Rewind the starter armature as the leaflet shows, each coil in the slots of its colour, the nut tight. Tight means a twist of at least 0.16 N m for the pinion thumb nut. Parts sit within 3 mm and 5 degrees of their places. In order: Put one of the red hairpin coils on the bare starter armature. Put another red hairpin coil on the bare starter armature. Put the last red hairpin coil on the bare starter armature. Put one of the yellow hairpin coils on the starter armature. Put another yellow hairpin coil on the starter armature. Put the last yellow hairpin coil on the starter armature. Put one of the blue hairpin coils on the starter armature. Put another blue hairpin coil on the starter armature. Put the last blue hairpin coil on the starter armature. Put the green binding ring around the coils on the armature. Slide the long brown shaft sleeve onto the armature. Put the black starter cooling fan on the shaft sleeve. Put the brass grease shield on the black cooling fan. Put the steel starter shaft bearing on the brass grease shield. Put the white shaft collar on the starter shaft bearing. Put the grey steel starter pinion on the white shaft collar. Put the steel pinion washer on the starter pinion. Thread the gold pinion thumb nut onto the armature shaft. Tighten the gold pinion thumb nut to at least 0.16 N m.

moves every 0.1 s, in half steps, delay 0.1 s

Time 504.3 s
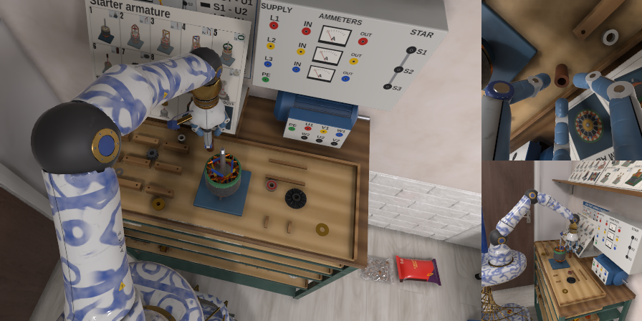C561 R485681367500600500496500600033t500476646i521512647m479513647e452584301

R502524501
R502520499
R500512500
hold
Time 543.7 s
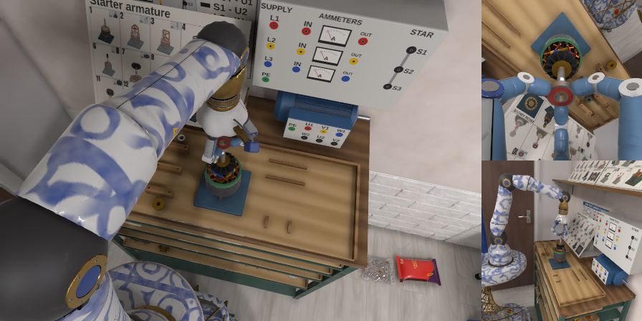C561 R495641335500600500400500492027t500478632i519510632m482510632e462564262

R500508500504500501500
R499510498
R500510500
R500510500
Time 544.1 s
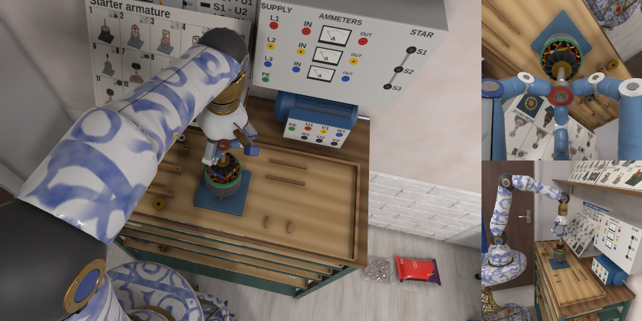C561 R495643335499600502400499492027t500478632i519510632m482510632e462563261

R500510500
R502510499
R500508500
R500504500
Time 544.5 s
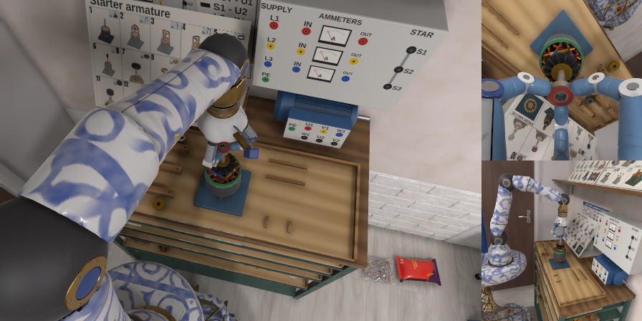C561 R495645335499600502400499492027t500478632i519510632m482510632e462564262

Rm505496496
hold
hold
R500510500
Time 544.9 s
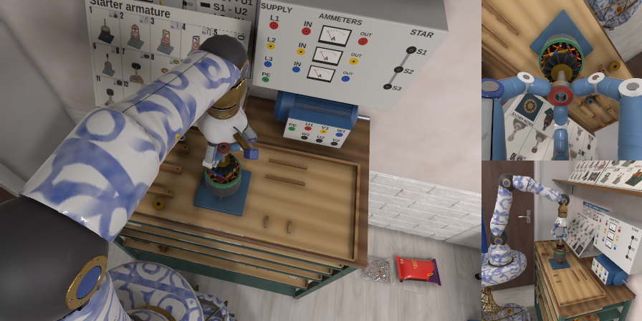C561 R495645335499600502400499492027t500477632i519510632m481509631e462564262

R500524500
R500540500499500498500
R500548500
R500538500
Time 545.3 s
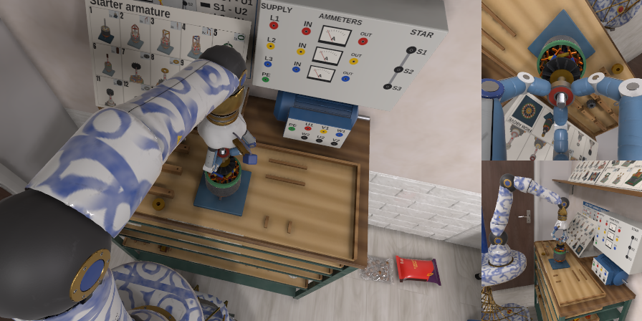C561 R495654335500600501400500492027t500477632i519510632m481509631e463564264

R500522500
R500512500
R500508500t500503498i497497498m504498498
Rt500501500i499499500m501499500
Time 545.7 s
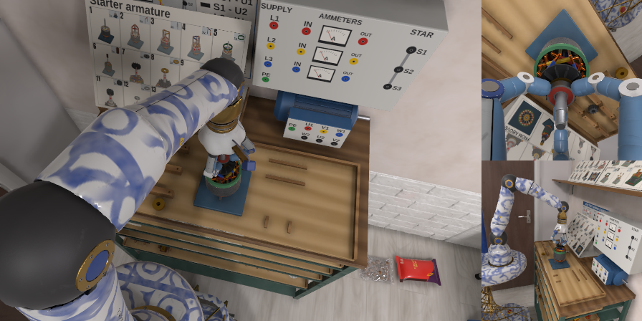C561 R495656335500600502400500492027t500477632i519510632m481509631e463564265

Rt500499500i500501500m499500500
Rt500499500i501501500m499501500
Rt500498499i502501499m499501499
Rt500498500i502501500m498501500
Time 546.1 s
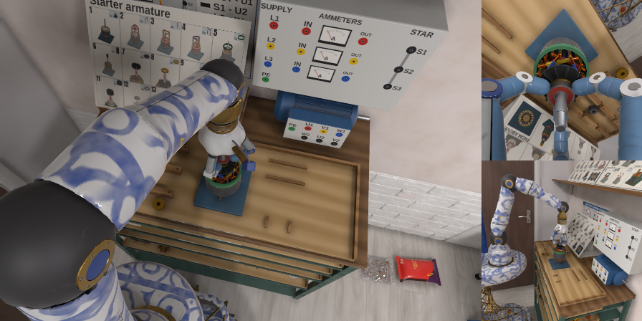C561 R495656335500600502400500492031t500475632i520511632m480510631e463564265

Rt500498500i502501500m498501500
hold
Ri502501501m499502501
Rm499502501
hold
Ri500501500
hold
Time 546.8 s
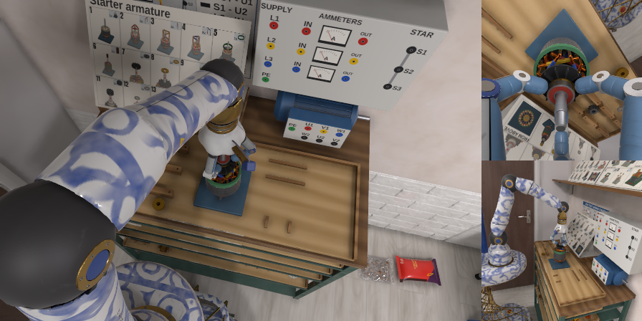C561 R495656335500600502400500492036t500473632i523513633m477513632e463564265

R502496499t500498501i502502500m497502501
R502476499t500493503i507504503m493505504
R500454500t500490507i512507510m488507510
R492436508499498498500t500486513i513508513m487508513
R481436524497498497500t500488511i511506510m489506510
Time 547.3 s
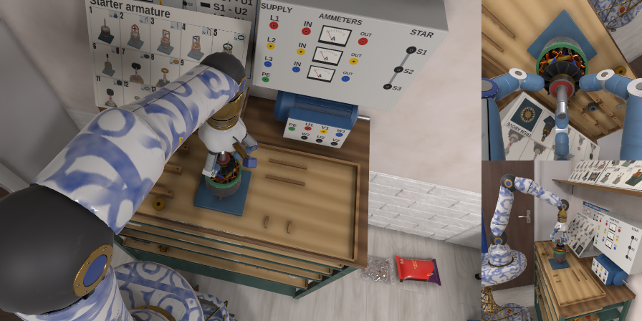C561 R495648335501600502400501491062t500462640i534520642m466520642e462564263

R461478554489494490500t500493506
R441532580484490486500t500497501m498501501
R432568593478486481500t500499499
R433582588476484480500t500498500
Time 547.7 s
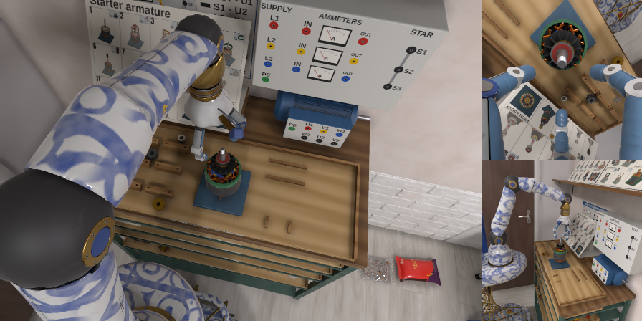C561 R485650350510599491402509484075t500455646i540523647m460523647e461569278

R437594581476484480500e461574624
R442602576478486479500
R452604560481488482500
R466602544484490486500
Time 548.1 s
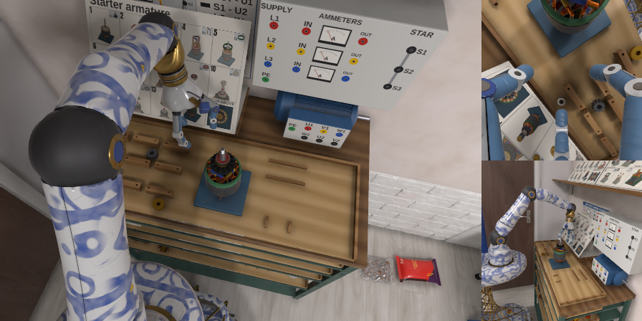C561 R475668364524594477405518473076t500454647i540523647m460523647e453586303

R482582526489492490500
R491558513495494495500
R497530503498498499500
hold
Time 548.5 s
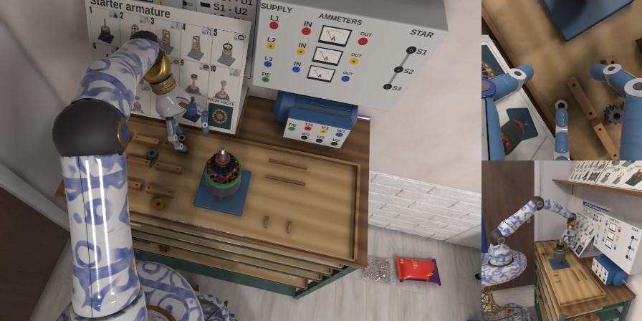C561 R471683368531591471408521467076t500454647i540523647m460523647e450596311

R500502500
hold
hold
R500504500
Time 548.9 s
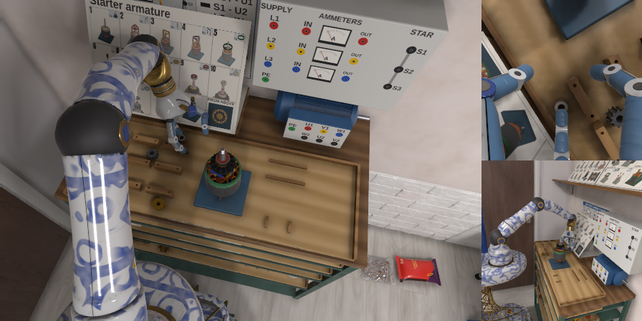C561 R471683368531591471408521467076t500454647i540523647m460523647e450596311

R498508501
R498512501
R498510501
R500510500
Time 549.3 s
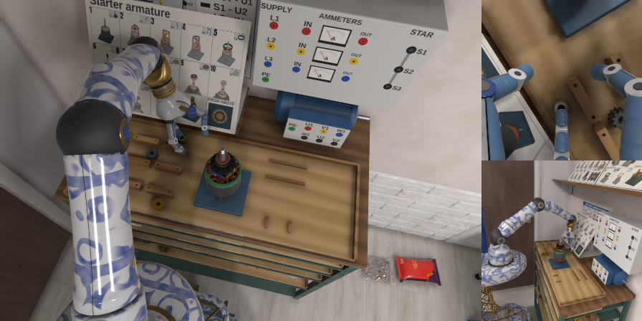C561 R471686369531591471408521467076t500454647i540523647m460523647e450597312

R500510500
R500508500
R500508500
R500500500
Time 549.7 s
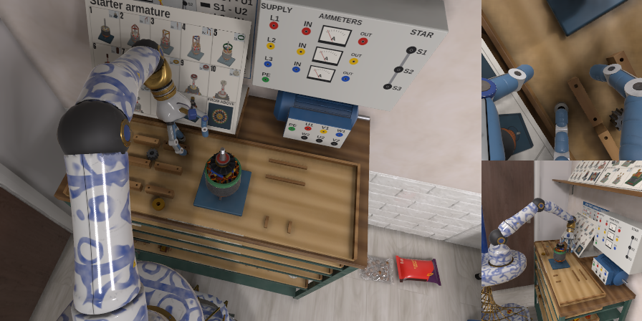C561 R471687369531591471408521467075t500454647i540523647m462522646e450598312

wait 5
Rm498501501
R500502500
R502504501
R508504500m498502500
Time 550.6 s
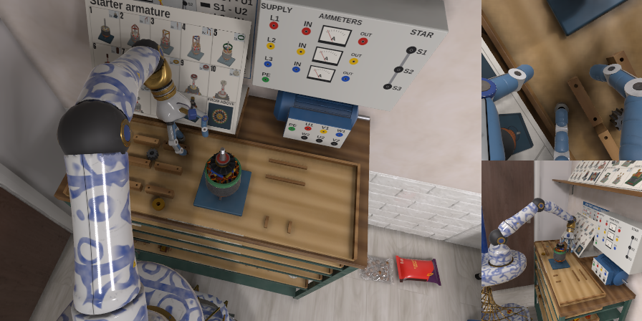C561 R471687369530591471408521467075t500454647i540523647m462523647e450598312

R515504496
R525502491
R528500488m498500500
R531502483
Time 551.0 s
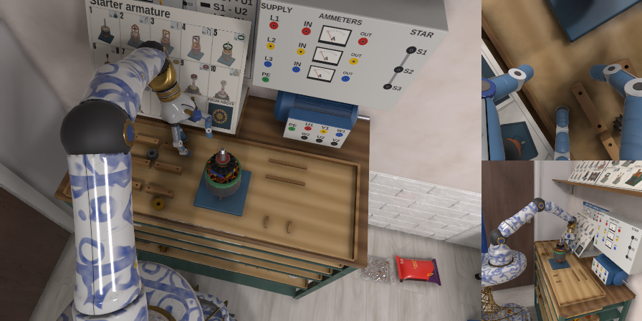C561 R475687367530591471408521467077t500454647i540523647m460524647e452597311

R532502479
R531502477m499499500
R529502478
R524502481499500498500
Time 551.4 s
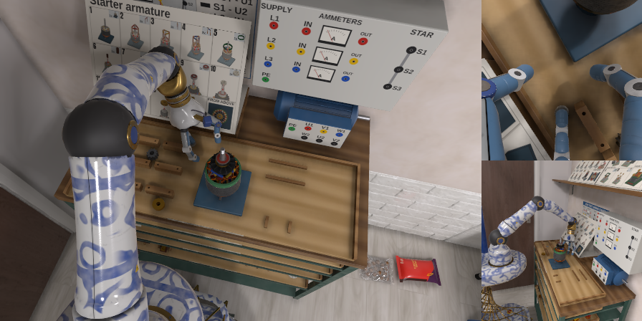C561 R481688363530591472408520467077t500454647i540523647m460523646e455593309

R519502485
R512502491m499500501
hold
hold
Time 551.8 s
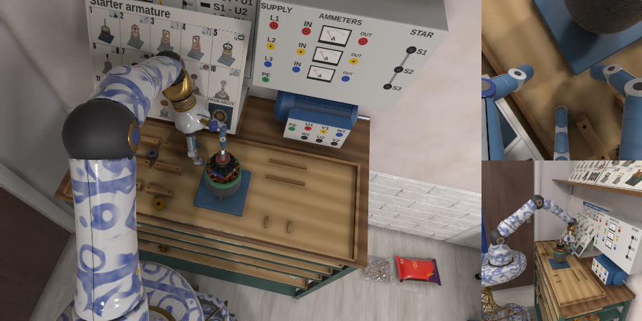C561 R484687361531591472408521467076t500454647i540523647m460523647e455592308

hold
R499494498
R500484500500500500500
R497474503503500503500m500501500
R491470506509500510500m501500500
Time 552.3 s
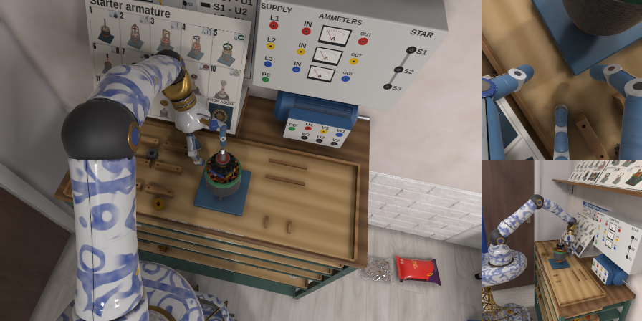C561 R483685361530591473408520468077t500454647i540523647m459523647e456590306

R483480515515500517500
R475494521521500523500t500503499i498499499m503499499
R475514523524500527500t500508494i493496493m507496493
R480528518526500528500t500511489i490494488m511494487
